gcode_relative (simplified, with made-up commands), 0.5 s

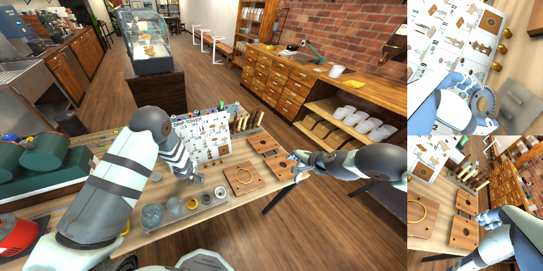R 468 -268 1109, 1 0 -100, 100 0 1, 81, tips 13 -10 103, 18 89 104, 3 90 105, -11 90 102. L 509 139 889, 0 1 -100, -100 0 0, 52, tips 13 -7 105, 20 -71 105, 5 -71 105, -8 -35 47. Base. Head 10 45. Camera 136 12 1563, 69 12 -71, 17 -98 0

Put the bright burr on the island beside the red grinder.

T1 G91 G1 X0.0 Y0.4 Z0.1
T2 G91 G1 X-15.6 Y50.4 Z102.3 A0.0 B0.0 C0.0 S36.6
